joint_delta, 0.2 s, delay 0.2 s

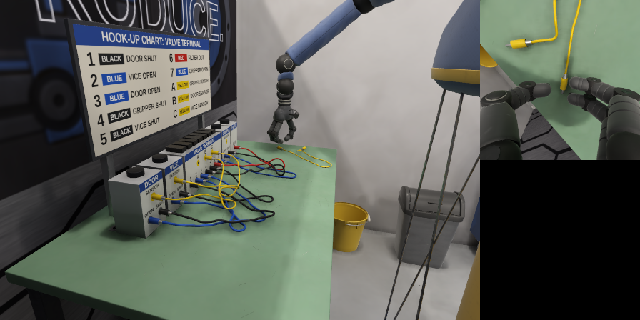R joints 69 91 -108 99 -51 -6 60, 421 -778 891, 0 -1 -100, 81 59 -1, 28, tips 0 -26 159, 15 24 160, -15 24 160. Torso joints 939. Base. Camera 673 596 1287, -3 -94 -33, -100 3 0

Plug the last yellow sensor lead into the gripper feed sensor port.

R495496497501511492489499t500500500i500500500m500500500 B500500500
